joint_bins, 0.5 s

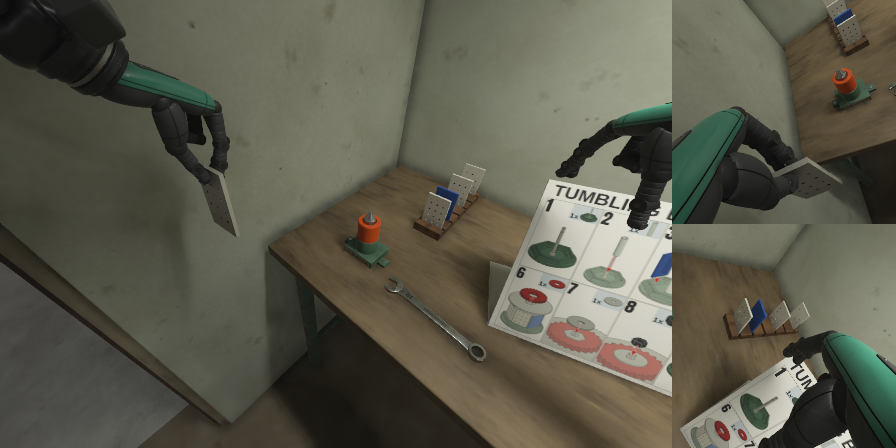R joints 141 94 -107 124 85 -84 31, 409 -356 307, 0 0 -100, 100 0 0, 96, tips 15 -12 123, 23 106 124, 6 106 125, -10 40 66, -22 39 60. L joints 124 69 -91 122 97 -73 27, 429 171 326, 1 0 -100, -86 50 -1, 1, tips 14 -38 125, 23 -53 126, 6 -55 125, -10 -43 56, -22 -42 51. Torso joints 282. Base. Head 0 36. Camera 125 0 495, 76 0 -65, 0 -100 0

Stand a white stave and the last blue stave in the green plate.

118 94 125 125 111 128 187 215 128 138 129 128 115 129 128 118 128 128 128 128 128 128 128 128 128 128 128 128 128 128 0 128 128 128 128 128 128 128 128 128 128 128 128 128 128 128 128 128 128 128 128 128
